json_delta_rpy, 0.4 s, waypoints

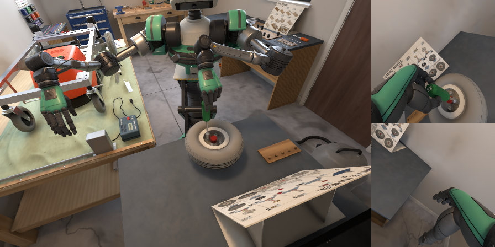R 583 -437 281, 0 0 -100, 89 46 0, 95, tips 15 -8 124, 21 102 126, 4 102 125, -12 103 122, -27 100 104. L 484 55 274, 8 4 -100, -97 -22 -8, 14, tips 15 -26 124, 16 -65 125, 7 -45 63, -10 -43 56, -22 -42 51. Base. Camera 1016 50 690, -72 -11 -69, -8 99 -7

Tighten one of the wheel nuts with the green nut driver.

{"right": {"position": {"x": 0.4, "y": 0.7, "z": -0.1}, "thumb": {"thumb_x": -0.3, "thumb_y": -1.0, "thumb_z": 0.3}, "index": {"index_x": 0.1, "index_y": 0.6, "index_z": -0.6}, "middle": {"middle_x": 0.0, "middle_y": -0.1, "middle_z": 0.0}, "little": {"little_x": -0.3, "little_y": 1.4, "little_z": -0.8}}, "left": {"position": {"x": -0.5, "y": 2.6, "z": -4.0}, "rotation": {"roll": 0.3, "pitch": -0.2, "yaw": -8.6}, "grip": 0.00, "thumb": {"thumb_x": 1.0, "thumb_y": -14.0, "thumb_z": -3.5}, "index": {"index_x": 1.5, "index_y": 13.5, "index_z": -3.9}, "middle": {"middle_x": 0.0, "middle_y": 0.0, "middle_z": -0.1}, "ring": {"ring_x": -0.1, "ring_y": -0.3, "ring_z": -0.4}, "little": {"little_x": 0.8, "little_y": 0.8, "little_z": 0.7}}}
